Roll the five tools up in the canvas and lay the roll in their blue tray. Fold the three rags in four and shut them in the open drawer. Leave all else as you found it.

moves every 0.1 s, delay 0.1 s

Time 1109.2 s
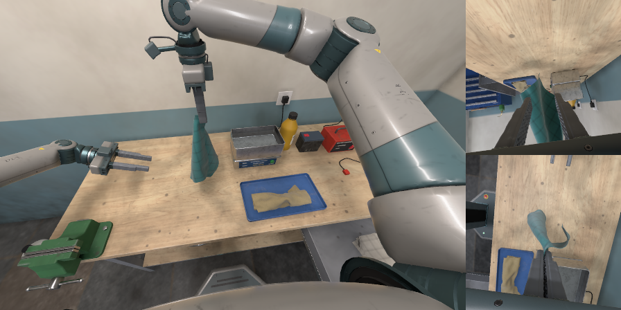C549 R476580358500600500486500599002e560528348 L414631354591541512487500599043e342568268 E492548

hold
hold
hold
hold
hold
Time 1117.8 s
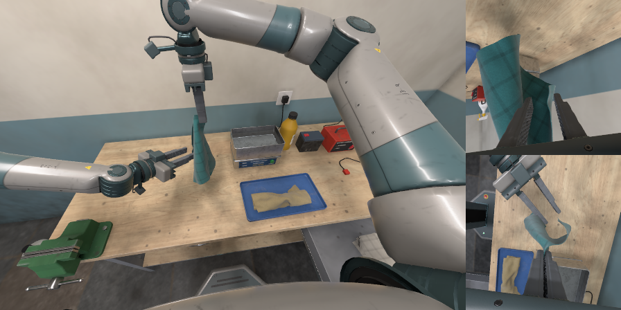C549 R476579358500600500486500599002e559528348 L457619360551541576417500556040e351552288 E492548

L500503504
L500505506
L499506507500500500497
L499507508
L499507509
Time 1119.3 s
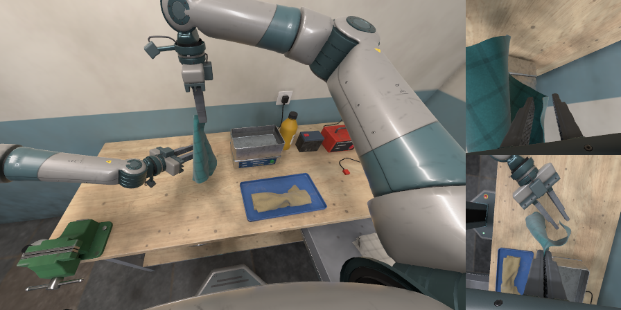C549 R476579358500600500486500599002e559528348 L461626371551541576417500556034e356557295 E492548

L502499500
hold
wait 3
L501499498
hold
hold
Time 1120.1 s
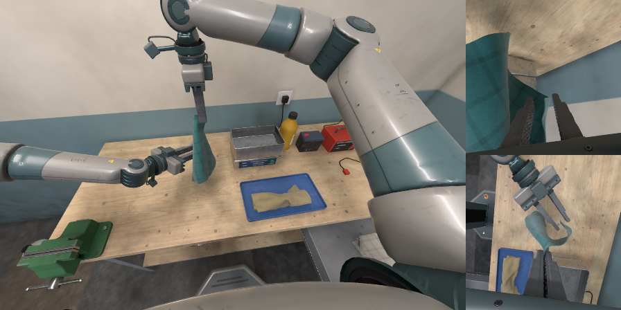C549 R476579358500600500486500599002e559528348 L461627371551541576417500556034e357557296 E492548

hold
L501499499
hold
hold
hold
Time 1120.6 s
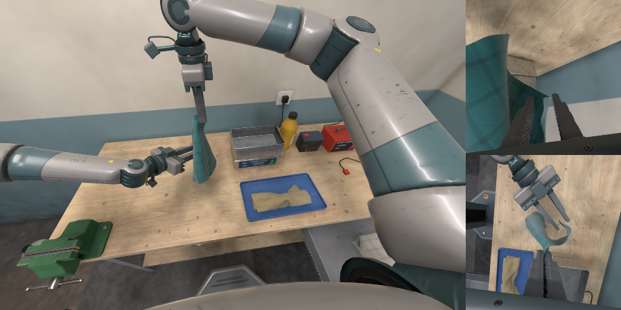C549 R476579358500600500486500599002e559528348 L461627371551541576417500556034e357557295 E492548

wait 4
L502504501500500500497
L503509502
L504513503
L505513503
hold
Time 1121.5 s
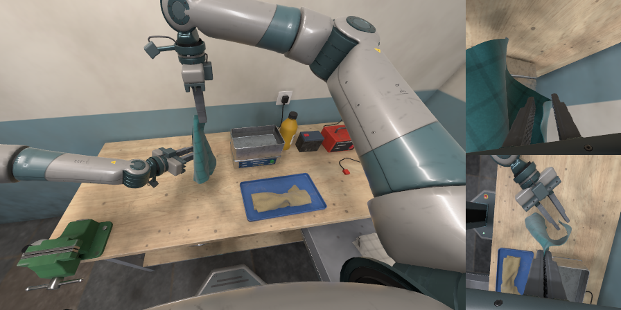C549 R476579358500600500486500599002e559528348 L461629372551541576417500556031e358559296 E492548

hold
L501500499
L501499499500500500492
hold
hold
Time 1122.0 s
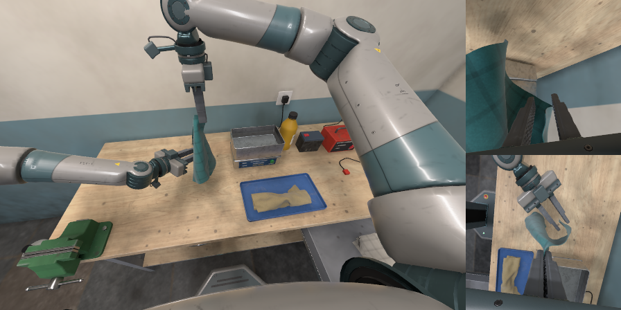C549 R476579358500600500486500599002e559528348 L462632373551541576417500556031e358562297 E492548

hold
L501499499501500500493
hold
hold
hold
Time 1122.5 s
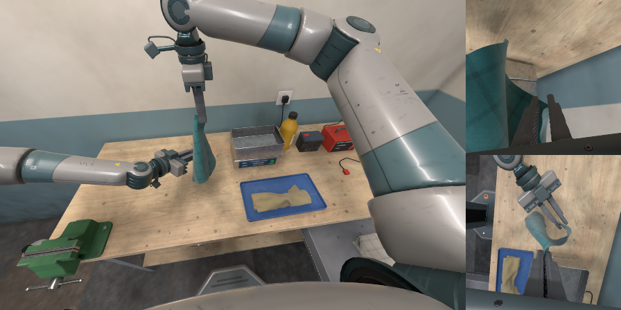C549 R476579358500600500486500599002e559528348 L462632373551540576417500556016e358562297 E492548

hold
L502499499500500500494
hold
hold
hold
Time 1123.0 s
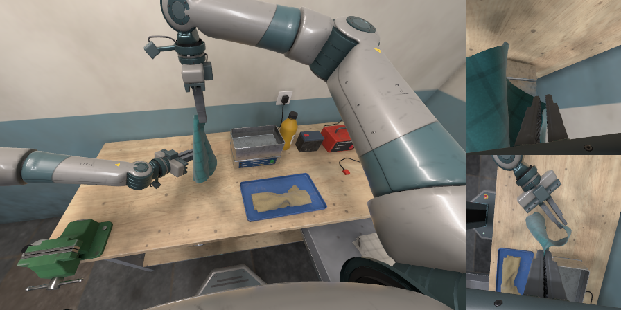C549 R476579358500600500486500599002e559528348 L462632373551540576417500556010e358562297 E492548

hold
hold
L501499499500500500490
hold
hold
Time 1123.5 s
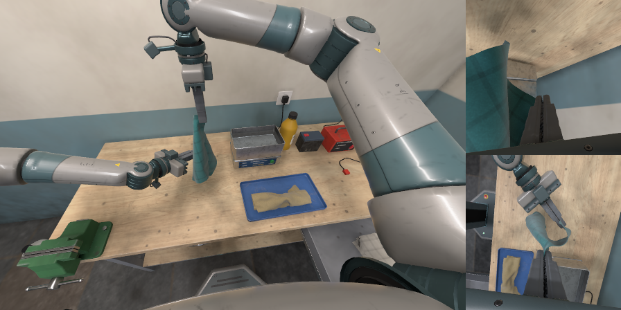C549 R476579358500600500486500599002e559528348 L462632373551540576417500556002e358562297 E492548

hold
hold
hold
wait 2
L501499499500500501510
L501499499500500501520
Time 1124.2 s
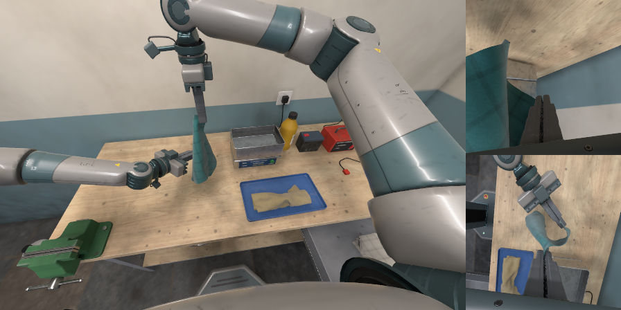C549 R476579358500600500486500599002e559528348 L462632373551540576417500556002e358562297 E492548

hold
hold
L502496499
L502493500
L503489501
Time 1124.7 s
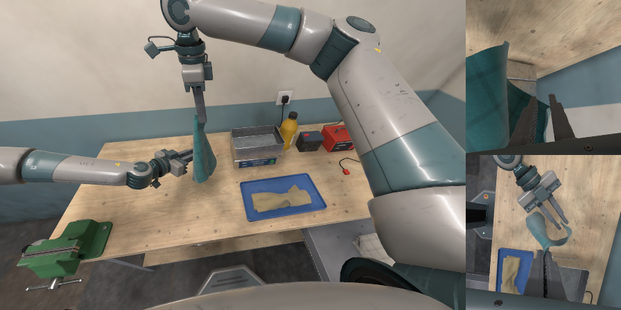C549 R476579358500600500486500599002e559528348 L462632373551541576417500556022e358562297 E492548

L503487501
L503486501
L503488501
hold
L502496500
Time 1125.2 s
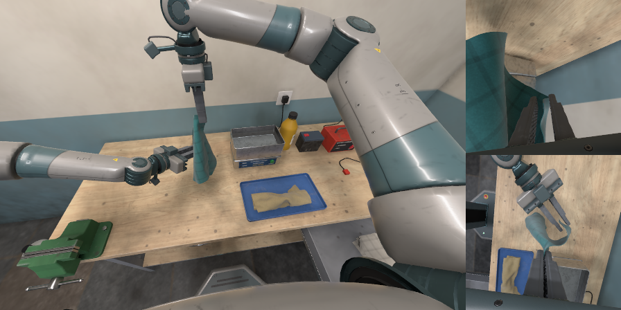C549 R476579358500600500486500599002e559528348 L463627374551541576417500556022e359558297 E492548

hold
L501498499500500500494
hold
L501499499500500500494
L501499499
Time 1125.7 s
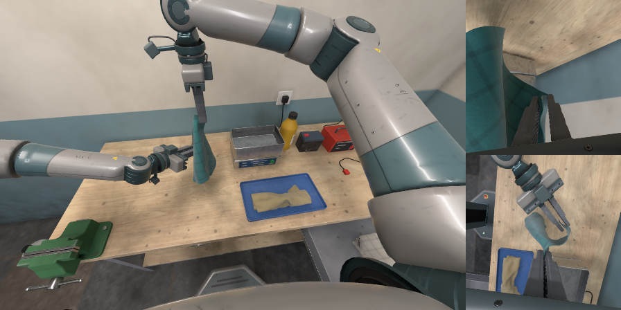C549 R476579358500600500486500599002e559528348 L463626374551541576417500556016e359557297 E492548

L501499499500500500490
hold
hold
hold
hold
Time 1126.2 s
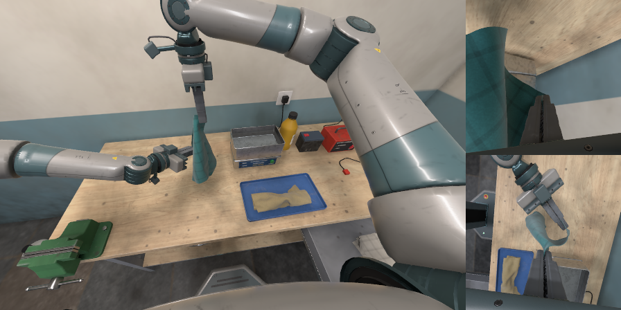C549 R476579358500600500486500599002e559528348 L463626374551541576417500556002e359557297 E492548

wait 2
Le504493505
Le508484509
Le513477514
Le516474516
R502499499 Le515473515
R502501500 L497499498498502502500e512469510
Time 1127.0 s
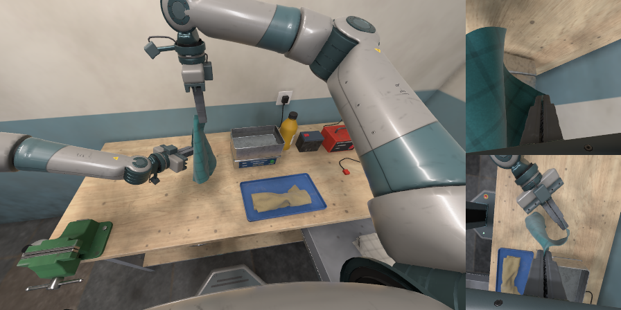C549 R476579358500600500486500599002e559528348 L463626374551540576417500556002e362551300 E492548

R503502502 L492498497496505504500
R503504505 L488497496494509506500
R504505507 L484496494492512507500
R504507508501500501500 L482496493491514508500
R505508508 L480495493490515509500
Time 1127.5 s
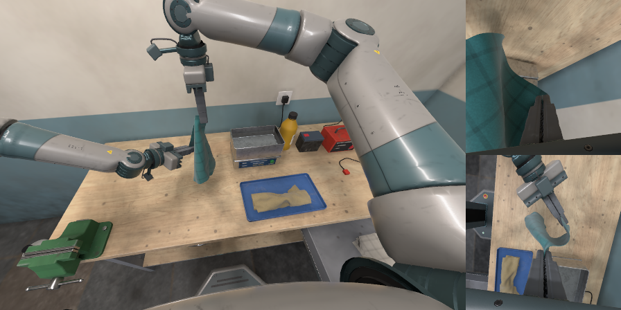C549 R476581359500600500486500599002e559529348 L459626373555547569422499563002e363539300 E492548

R505508509502500501500 L479495493489516510500
R505509509 L479495494489516510500
R505509509502500500500 L479494493490515511500
R505510509 L479494494492514511500
R505510509502500500500 L480493495493513512500e507479498
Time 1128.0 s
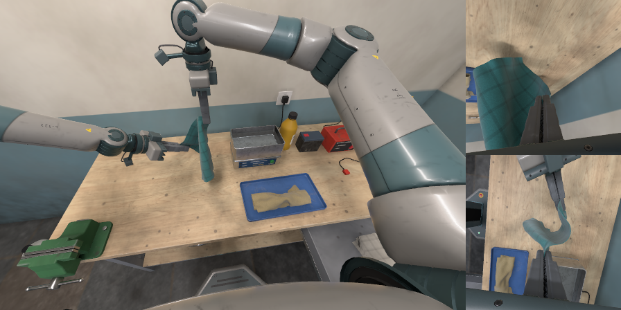C549 R478584363499600502486498599002e561532349 L451624371561562550436500577002e361526295 E492548

R505510509 L481493495494511512500e507483499
R504511508502500501500 L482492496494510513500e507484500
R504511508502500501500 L482491496495509514500e510483502
R504513508503500501500 L482489497495509515500e512481503
R504514508 L482488497495509516500e514481505
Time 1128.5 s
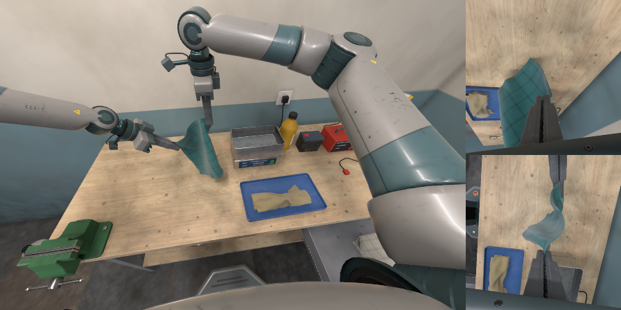C549 R479589368499600504486496599002e563534350 L442621369555577533451498587002e364517293 E492548

R504514508503500500500 L482486497495509516500e515481505
R503514508503500500500 L483486497495509517500e515484506
R503514508 L483486497495509517500e514487506
R503514507503500501500 L483485497496509517500e512490506
R503514507 L484485498497508516500e511491506
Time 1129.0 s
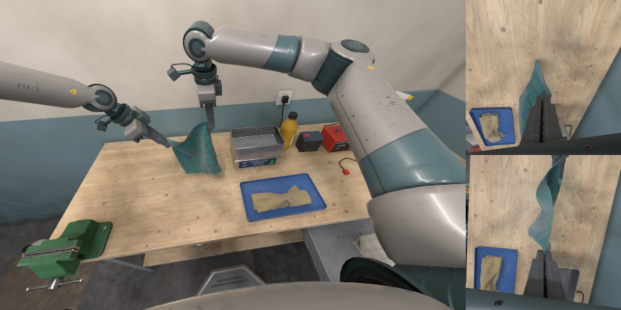C549 R480596372499600508486492599002e564538350 L434617368540590521464495593002e369509294 E492548

R503514506503500501500 L484485498498508517500e510493505
R503514506503500501500 L485485498500509518500e512492506
R503514506503500501500 L484484499501510519500e511492505
R503512505503500500500 L486484500501509517500e509494505
R502510504 L488487500501507514500e506499505
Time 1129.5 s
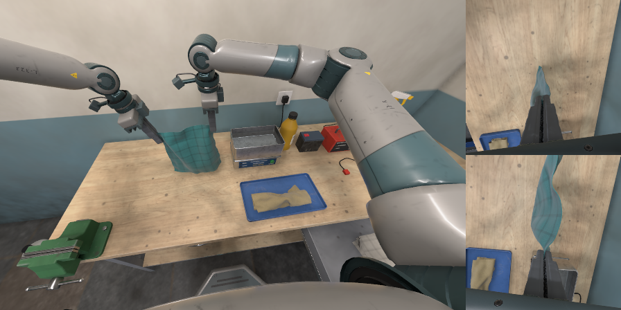C549 R481602375498599511486488598002e566541350 L426611368519597515478489597002e373504294 E492548

R501506502 L493491500501504510500e503502504
Le502503504
L499498499501501502500
hold
hold
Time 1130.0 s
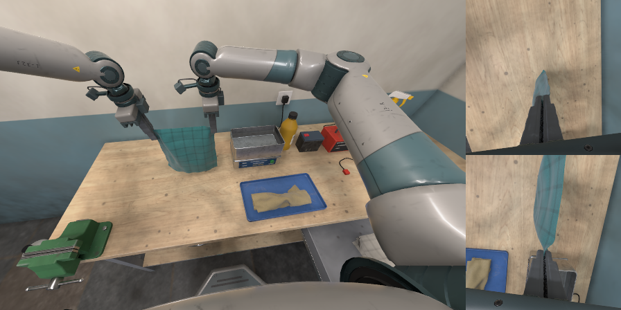C549 R481605376498599513486487598002e566543351 L423607368506599515485486598002e374503295 E492548

hold
hold
hold
hold
hold
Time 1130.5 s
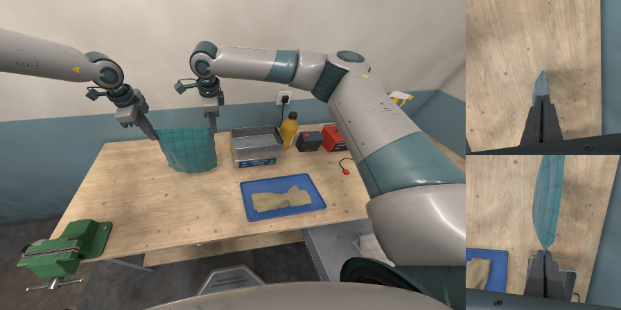C549 R481605376498599513486487598002e566543351 L423607368506599516486486598002e374504295 E492548

hold
hold
hold
hold
R501499502 L501499502
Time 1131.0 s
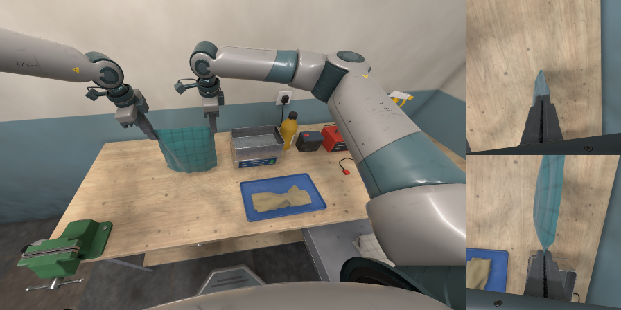C549 R481605376498599513486487598002e566543351 L423607368507599516486486598002e374504295 E492548

R500500506 L501499506e501509508
R499500511 L500500511500501501500e500514511
R499501513 L499500514e500517512
R499501514 L499501514e501517512
R500501513 L499501513500500501500e501516511
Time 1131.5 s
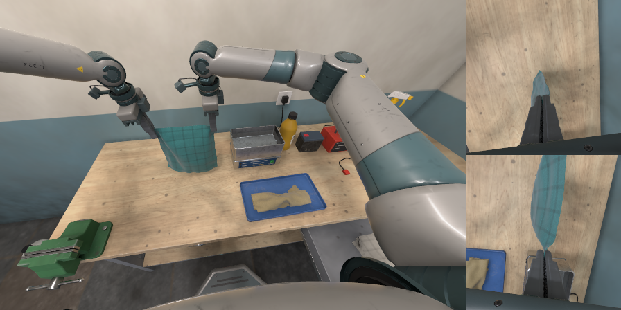C549 R480605379498599513486487598002e564543351 L422608371506599515486486598002e374507297 E492548

R500501510 L500501510e501515510
R500501507501500501500 L500501507e500514509
R500503503 L500503503501500501500e498514507
R501505499502500501500 L501505499502500501500e496514505
R501509496503500500500 L501508496503500502500e495513503
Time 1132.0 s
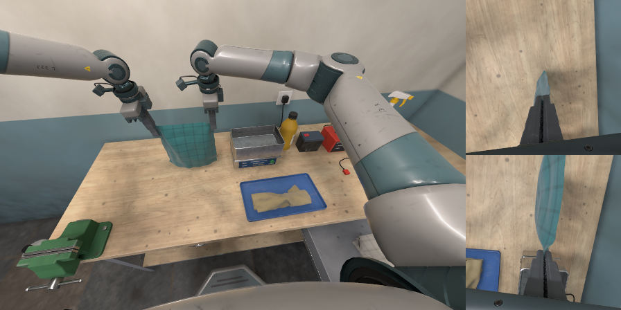C549 R480606384498599513487487598002e563544351 L422609376505599515486486598002e373512299 E492548

R502511493503500500500 L502511493503500502500e494514502
R502513492504500501500 L502513492504500502500e491518501
R503515490504500501500 L503514491504500501500e489521500
R503516490504500501500 L503516489504500501500e486525499
R503517488504500501500 L503517488504500501500e487525499
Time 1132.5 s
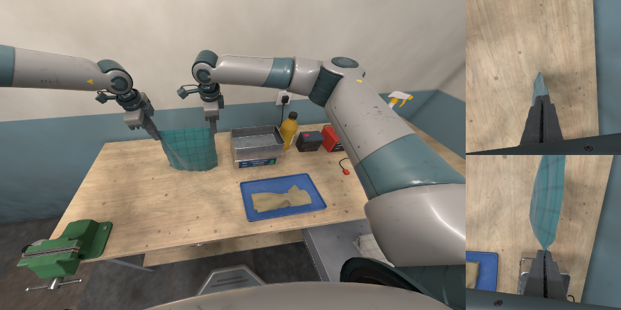C549 R480611382497598518487482597002e565546351 L422614374503598519486481597002e369517299 E492548

R503518485504500501500 L503519485504500501500e489523499
R503521481504500501500 L504520483504500501500e492515498
R504523478505499501500 L504521478504500501500
R505524476505499500500 L504522475503500501500
R506525473505500500500 L505525472503500501500e488523496
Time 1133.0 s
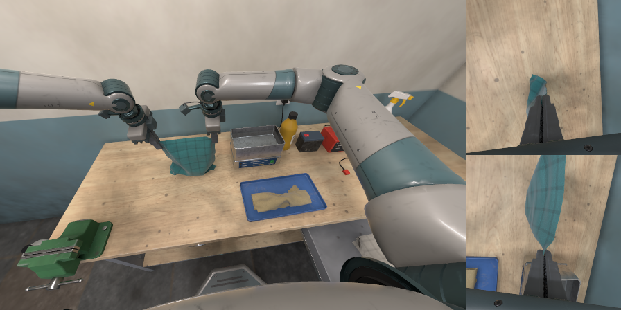C549 R481619376496597524487476596002e569551351 L423622368501597525486476596002e364525297 E492548

R505526470505500501500 L505526472503500501500e487529496
R505528469505500501500 L505527470503500501500e486530495
R505528468505500501500 L504527470504500501500e492523497
R505528468504500501500 L505526469
R505527468505500501500 L506526469504500501500
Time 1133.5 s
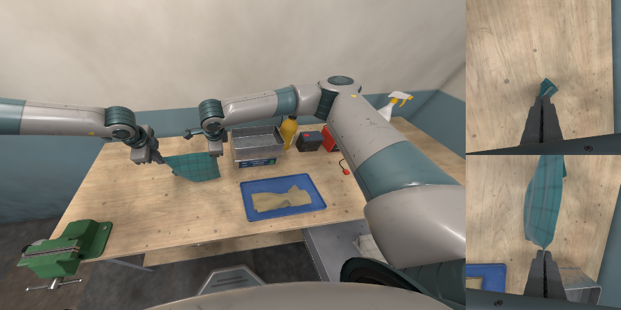C549 R483631364495595531487468594002e570557351 L424633357500596529487471595002e359534295 E492548

R505527468505500501500 L506526469
R505527469505500500500 L505526470503500501500
R505527469505500500500e492520499 L505525471503500501500e494534497
R506527469505500500500 L505525470504500502500e492538496
R506527467506500501500 L505526469504499502500e495537498
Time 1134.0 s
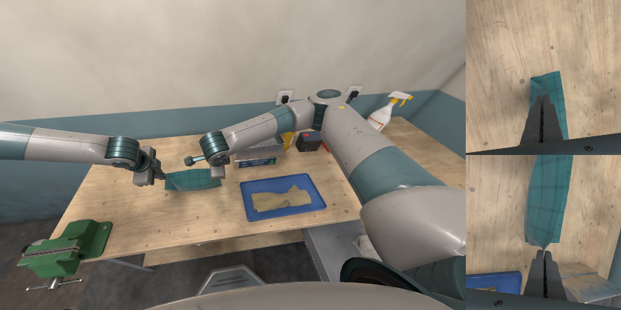C549 R484642352495592538487462591002e568566351 L426644345498594533487467593002e356543294 E492548

R506527466506500501500 L505526468504499502500e497532500
R506527466506500501500 L505526468504500502500
R506526467506500501500 L506525469503500502500e500537498
R505526469505500501500 L505524471503500502500e498541494
R505524470505500501500 L505523472503499501500
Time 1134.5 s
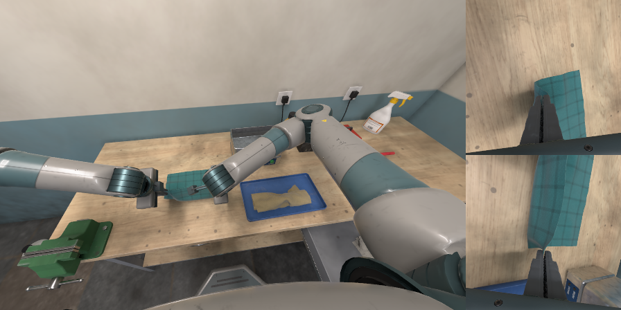C549 R486653340494589545488455588002e562578349 L427654333496592538487462592002e355558293 E492548

R504522473505500501500 L504521475504500501500
R504520476505500500500 L504519477
R504518479504500500500 L504517480503500501500
R504517482504500500500 L504515483503500501500e500525494
R504515484504500501500 L504514485e500527491
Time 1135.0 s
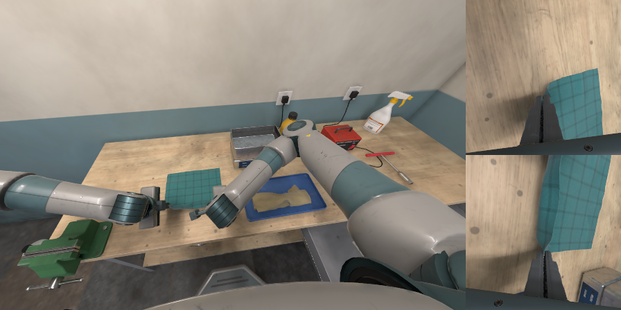C549 R488664328493585552488448584002e556590346 L429664322494591542488458590002e355572291 E492548

R504514485504500501500 L503512486503500501500e498526489
R502511488 L502510488
R502508490502500500500 L502508490
R502505494 L502505494501500500500
R502502496501500500500
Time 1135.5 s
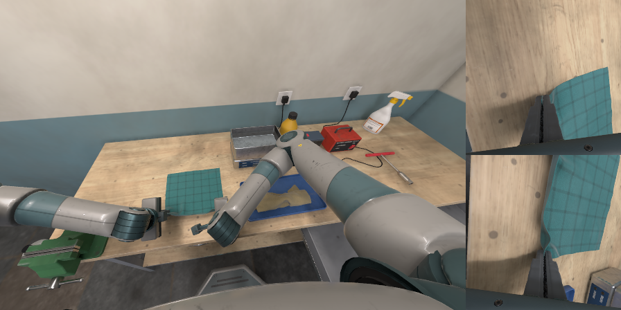C549 R489669323492583556489444582002e553597343 L430669317493589545488455588002e355581287 E492548

L501500499
hold
hold
hold
L499499498
R502500498 L498499497499500500500
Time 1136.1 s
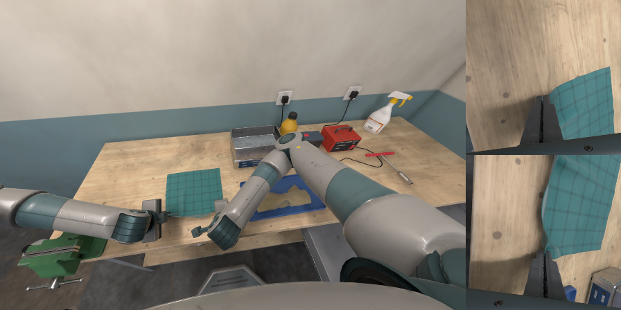C549 R489670322492582557489443581002e552598343 L430671316494589545488455588002e355582287 E492548

R502500496 L496500495
R502500495 L495500494498500500500
R502499495 L495500494498500500500
R502499496 L496499495498500500500
hold
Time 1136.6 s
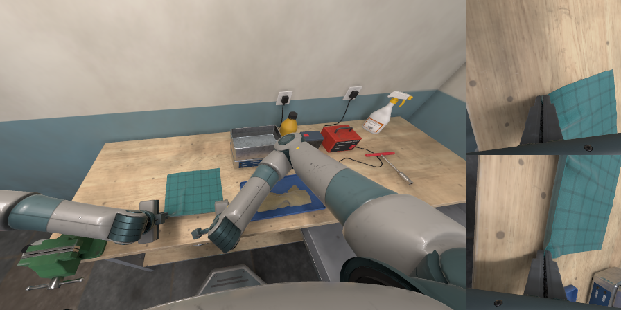C549 R489670321492582556489443581002e552599342 L428671315494590543488457589002e353581285 E492548

hold
hold
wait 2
R501499500500500500507 L500499500500500500510
R501499502500500500513 L500499501500500500513
R500498503 L500498503
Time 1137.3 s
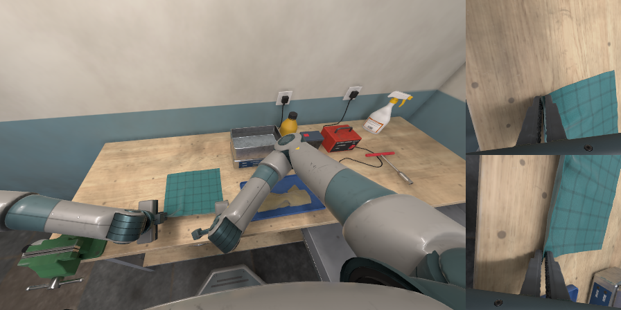C549 R489670320492582556489443581015e552599342 L427671314494590542488457590015e352581284 E492548

R500497504500500500506 L501497504500500500506
R500496503 L501496504
R501495502 L501496503
R501494500 L499496501
R502493497 L497496499499500500500
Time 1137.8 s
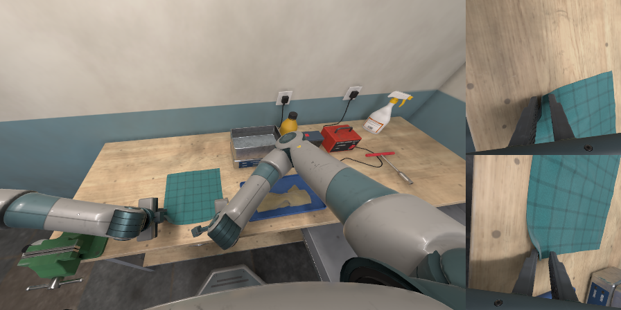C549 R489669322492582556488443581021e552598343 L427670316494591542488458590021e352579284 E492548

R502491494 L493495496498500500500
R502489490500500500504 L489494494497500500504
R502487488 L486494493496500499500
R502485487e491496501 L485493493496500499500
R502484489e489491503 L486492494495500499500
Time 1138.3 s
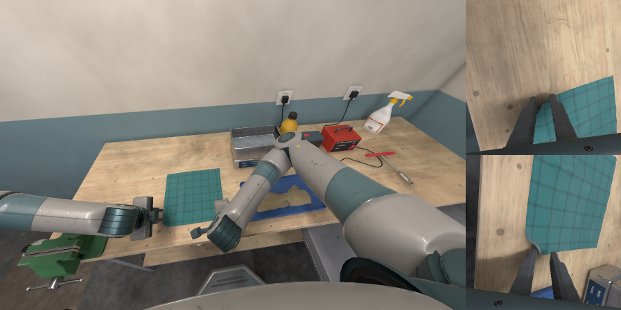C549 R489665319492582556488443582025e551597343 L423668315494592539488461591025e349576280 E492548

R502484492500500500503e489485505 L489491494494500499503
R502484497499500500500e493480507 L493489498493500500500
R501484501496500499503e499472511 L498486501493500499503
R500483508490500498500e509457515 L501482508492500499500
R499482514485500498503e519445517 L502478513491500499503
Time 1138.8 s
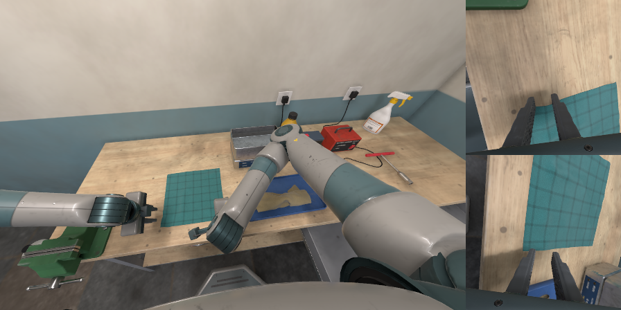C549 R490659317492583555488444582031e547592345 L419665314495595531487468594031e346569276 E492548

R497482519481500497500e531446516 L503476517490500499500
R496485520479501497500e536455512 L503478519489500499503
R496490521480500498500e537468507 L505484519490500499500
R495495522482500499506e533478504 L506491520491500499503
R495502524485500499500e528489502 L507499520492500499500
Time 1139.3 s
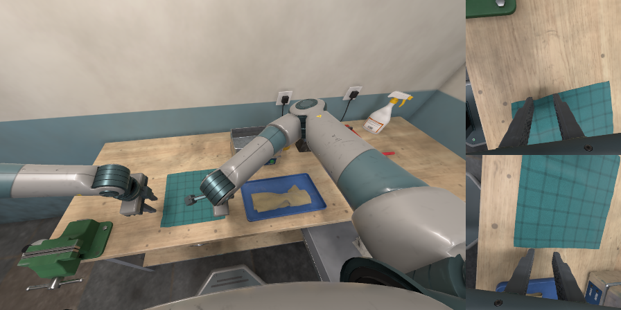C549 R488653325496595530486469594040e558572351 L420656321497599517487483598040e347559281 E492548

R495507527486500499500 L508504521493500499500
R495511528487500499500 L509507522493500499500
R495514529487500499505 L510509523494500499505
R496515528489500499500 L510510522494500499500
R496515526490500499503 L510509520495500499503
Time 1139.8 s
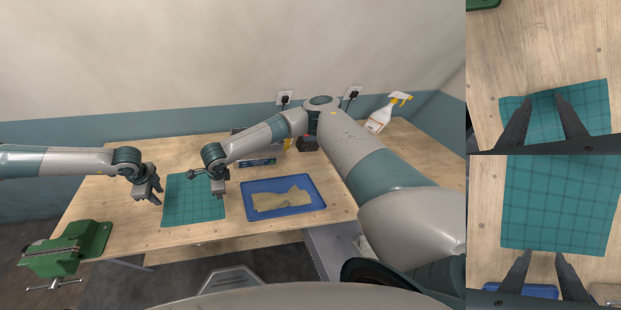C549 R485657337499599510486490598045e566570351 L423659330499600506486494599045e353557291 E492548

R497513522492500499500 L509508517496500499500
R497510517494500499500 L508506513497500499500
R499506510496500500500 L505504508
R500502504 L503501503
hold
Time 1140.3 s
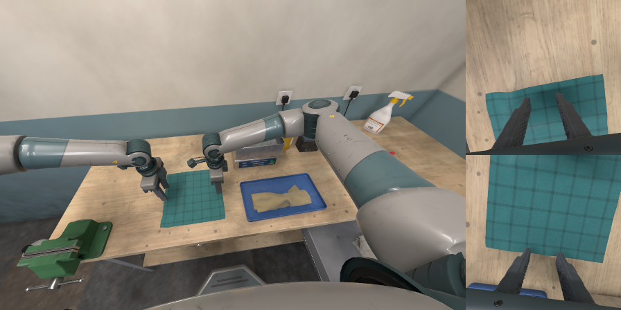C549 R484662344500600499486501599048e566573350 L425662336500600500486500599048e359559297 E492548

hold
hold
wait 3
R501500500
hold
hold
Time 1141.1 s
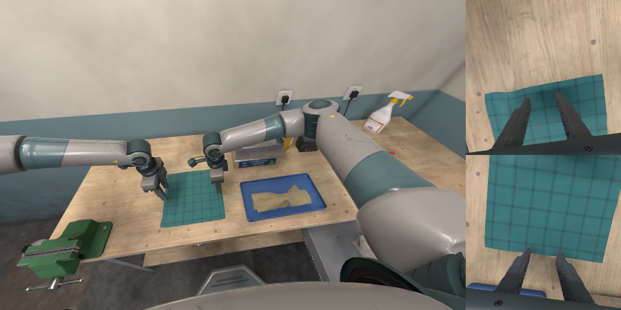C549 R484662345500600499486501599048e566573350 L425662337500600500486500599048e359559297 E492548

hold
R501503499 L501503499
R500508500 L501508499
R500513500 L500513499
R499516501 L500516500
R500517501 L500517500
